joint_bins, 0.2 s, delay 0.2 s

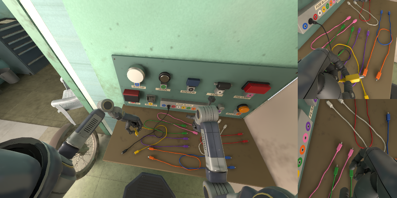R joints 26 15 -34 105 -3 -102 123, 479 -200 162, 49 43 -76, -17 -81 -56, 25, tips 17 19 106, 16 75 108, 7 43 74, -10 41 66, -21 39 59. L joints 71 35 -86 97 75 -84 -15, 354 122 154, -50 -26 -82, -64 75 16, 2, tips 17 -34 107, 18 -57 111, 7 -45 62, -10 -43 56, -23 -42 50. Torso joints 740. Base. Camera 110 12 758, 64 9 -76, 15 -99 0

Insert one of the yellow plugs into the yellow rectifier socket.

128 128 128 128 128 128 128 66 128 128 128 128 128 128 128 128 128 128 128 128 128 128 128 132 119 126 142 99 136 174 0 128 128 128 128 128 128 128 128 128 128 128 128 128 128 128 128 128 128 128
